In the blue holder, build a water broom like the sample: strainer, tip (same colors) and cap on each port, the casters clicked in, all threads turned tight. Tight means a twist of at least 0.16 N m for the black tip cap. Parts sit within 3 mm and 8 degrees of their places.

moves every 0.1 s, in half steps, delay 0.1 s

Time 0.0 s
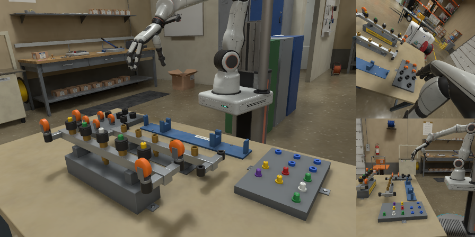C519 R463539557500600501421501438136t521485675i530648677m506649678r482650673l460647646e583457611

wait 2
Ri501500500m501500500r500485502l500497502
Ri503500500m502500500r501441491l502469509
Rm503500500r502417458l509424494
Ri502501500r503433425l510416454
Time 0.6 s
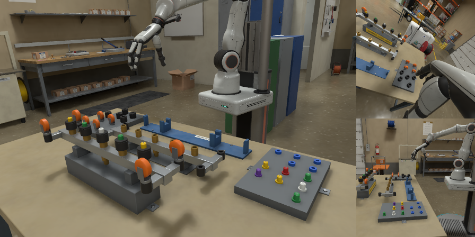C519 R463539557500600501421501438136t521485675i532648677m507649678r483604669l462623654e583457611

Rr502472437l506449436
Rr501496469l501488453
R500500500r501500493l500502480
Rr500500497l501500495
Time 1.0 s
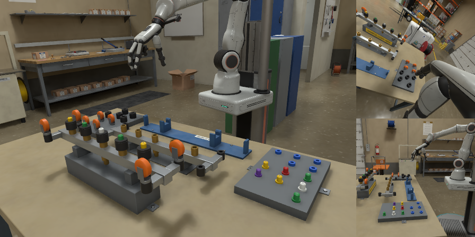C519 R463539557500600501421501438136t521484675i533648677m509649678r485557596l469554590e583457611

Rr500500498l501500497 B501504500
Rl501501498 B505515500
B509530500
B513543500
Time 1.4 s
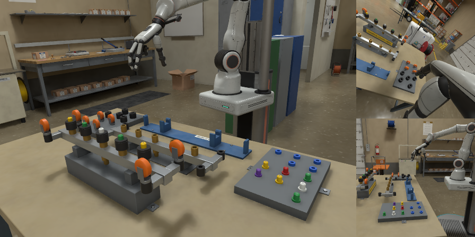C519 R465539551501600500421501438136t521484675i533648677m509649678r486557594l470555585e585457605

B516551501
B517554501
B516551500
B514544500
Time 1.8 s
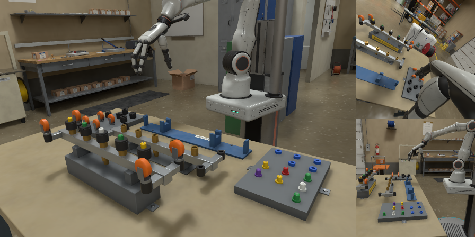C519 R474539528500600501421501438136t521484675i533648677m509649678r486557594l470556585e594457583

B511534500
B506521500
hold
hold
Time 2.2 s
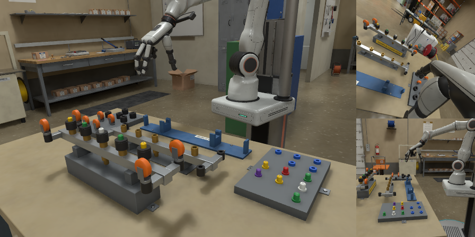C519 R478539517500600501422501438136t521484675i533648677m509649678r486557594l470556585e597457573

hold
hold
hold
hold
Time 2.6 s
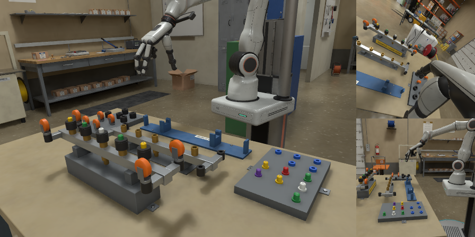C519 R477539518500600501421501438136t521484675i533648677m509649678r486557594l470556585e597457573

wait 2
R500498500
Re502514501
Re504526501
R502498501e504532501
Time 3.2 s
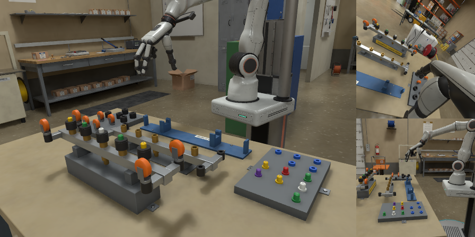C519 R477539518500600501421501438136t521484675i533648677m509649678r486557594l470556585e598458573

Re504532501
Re503536499
Re502540501
Re502542501
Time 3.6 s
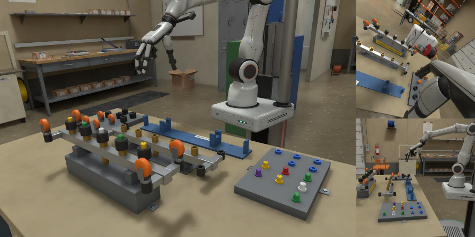C519 R477539518500600501421501438136t521484675i533648677m509649678r486557594l470556585e599468574

Re500540500
Re500538500
Re498534499
Re498528499
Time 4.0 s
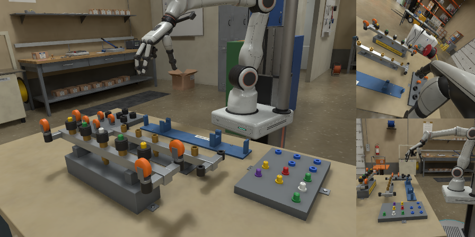C519 R477539518500600501421501438136t521484675i533648677m509649678r486557594l470556585e599476574

R500500500e498522499
R500502500e498516499
Re498510499
hold
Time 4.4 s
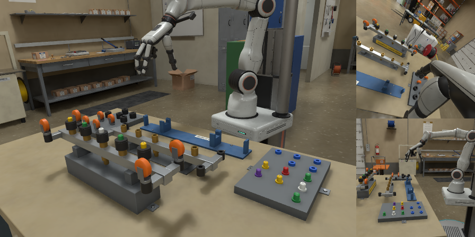C519 R477539518500600501421501438136t521484675i533648677m509649678r486557594l470556585e599479574

hold
hold
R501502474500498500500t500505502i501494501m500494500
R501502442500494500500t500511502i501489501m500489500
R500506415500492500500t500511501i500490500m500488500
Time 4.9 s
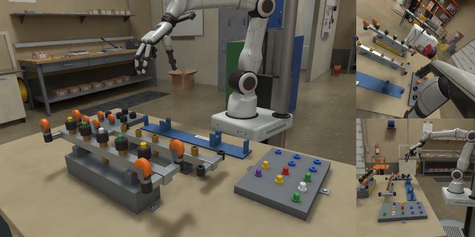C519 R477539516500600501422501438136t521485676i533645678m509647678r486557594l470556585e598480574

R501508402500492500500t500511500m500488500
R502510395498492499500t500509500i500493499m500488500
R502512395497490501500t500511500i500490500m500488500
R500516396497490501500t500511500i500489500m500488500
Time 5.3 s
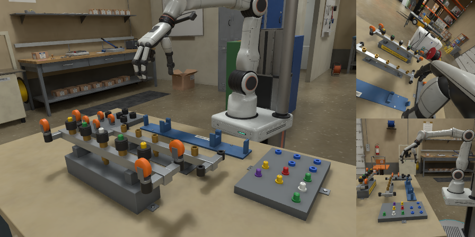C519 R477541496501600502425502433110t522501677i533633678m509631678r486557594l470556585e588478573

R501520399497492501500t500510500i500489500m500488500
R502524397497492501500t500510500i500490500m500488500
R502528397497492501500t500509500i500489500m500488500
R500532401496492499500t500509500i500489500m500488500
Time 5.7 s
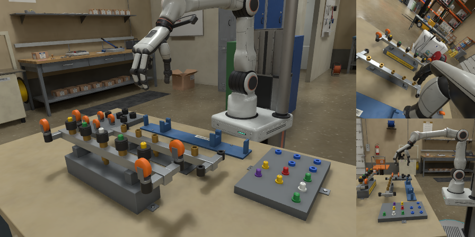C519 R478545473501600503430503428081t522514677i533618678m509615678r486557594l470556585e576478565

R500540403496492499500t500509500i500488500m500489500
R500548411496492502500t500510500i500489500m500495500
R502558415496492502500t500510500i500494500m500496500
R501570428496494499500t500502499i500497499m500497499l500500499
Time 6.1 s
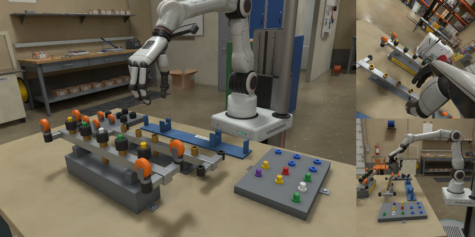C519 R478556450501600503435503424052t522528677i533601678m509601678r486557594l470556585e564480551

R501580442496496499500t501512497i499492498m500492498r500501497l500500497
R499576466t500503500i500499500m501500500r500501500l500500499
R503560485496498502500t500509499i500497500m500498500r500500499l500500499
R501534498t499497501i501503501m500504501r500500502l501500501
